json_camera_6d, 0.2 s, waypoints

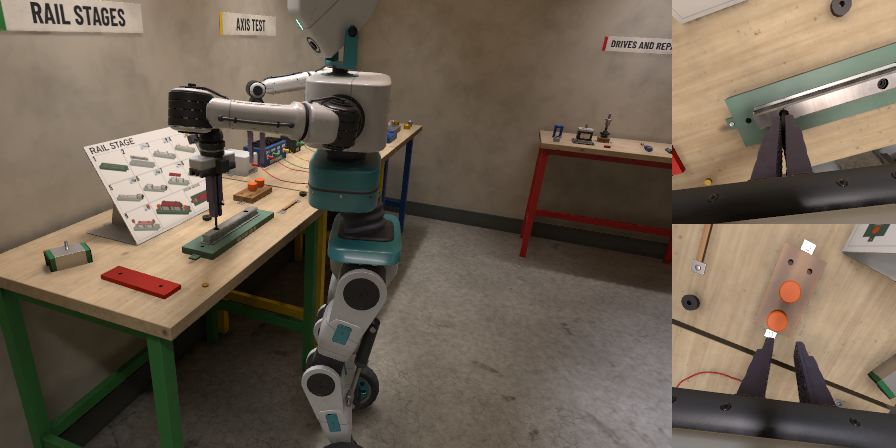R -300 -243 1769, -5 92 38, -99 -8 7, 28. L -341 -35 1321, -5 92 38, 51 -30 81, 5. Base. Camera 588, 5 -92 -38
{"right": {"position": [-0.300, -0.243, 1.769], "rotation": [-0.098, 0.374, -0.922, -0.994, -0.081, 0.073], "gripper": 0.028}, "left": {"position": [-0.341, -0.035, 1.321], "rotation": [-0.859, -0.230, 0.457, 0.509, -0.304, 0.805], "gripper": 0.005}, "base": [0.000, 0.000, 0.000]}

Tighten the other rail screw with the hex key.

{"right": {"position": [-0.301, -0.243, 1.769], "rotation": [-0.098, 0.374, -0.922, -0.994, -0.080, 0.073], "gripper": 0.028}, "left": {"position": [-0.342, -0.034, 1.321], "rotation": [-0.542, -0.342, 0.768, 0.839, -0.168, 0.517], "gripper": 0.000}, "base": [0.000, 0.000, 0.000]}
